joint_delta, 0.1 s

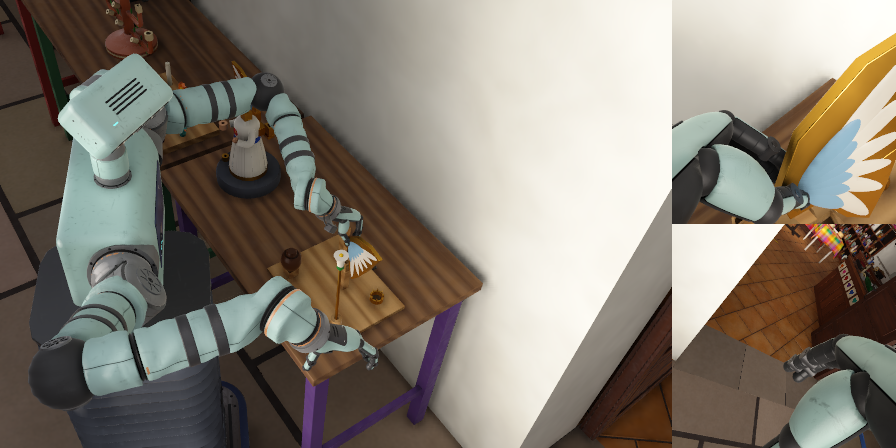R joints 42 128 -27 113 136 -67 36, 374 -424 490, 0 0 -100, 100 0 0, 81, tips 13 -10 103, 18 89 104, 3 90 105. L joints 81 44 -89 106 69 -91 148, 507 94 191, 9 -18 -98, -90 -44 0, 3, tips 12 -30 104, 21 -45 106, 5 -46 105. Torso joints 352. Base. Camera 221 -992 1433, 15 67 -73, 99 -15 6

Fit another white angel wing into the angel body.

R499499502500499500501500 L544553528548573475486497t509456467i491527484m499522485 B500500500
